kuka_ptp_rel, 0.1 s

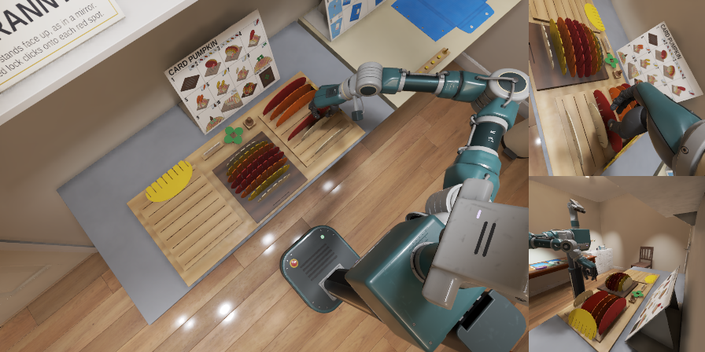R joints 91 74 -100 112 86 -50 -1, 494 -245 207, -6 -8 -100, 76 64 -9, 17, tips 15 31 124, 24 63 125, 6 63 125, -10 40 66, -22 39 60. Torso joints 765. Base. Camera 270 230 1082, 20 -19 -96, -65 -76 1

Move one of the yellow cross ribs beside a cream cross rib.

PTP_REL {A1 0.06, A2 -1.55, A3 0.57, A4 -3.11, A5 3.74, A6 -2.52, A7 -6.43}
